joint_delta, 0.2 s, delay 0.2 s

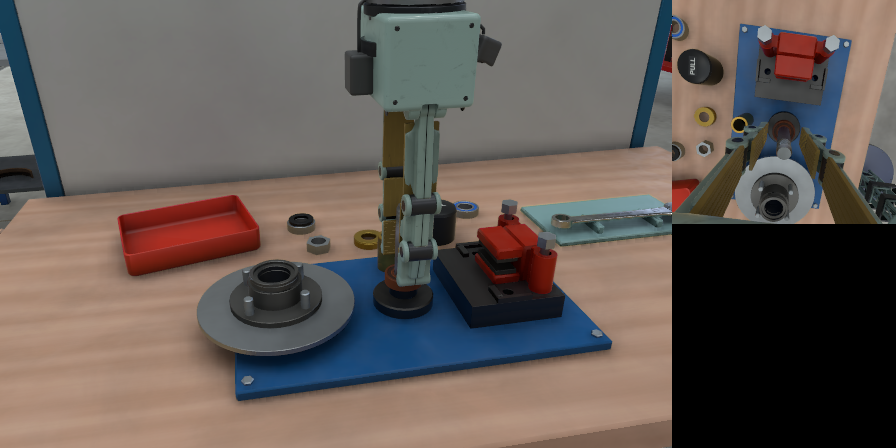R joints 36 42 103 0 36 -126, 651 -457 83, -1 1 -100, -100 0 1, 57. Torso joints 145. Camera 144 -305 372, 89 -14 -44, -16 -99 -3

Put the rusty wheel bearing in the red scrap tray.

R500509507500480500499
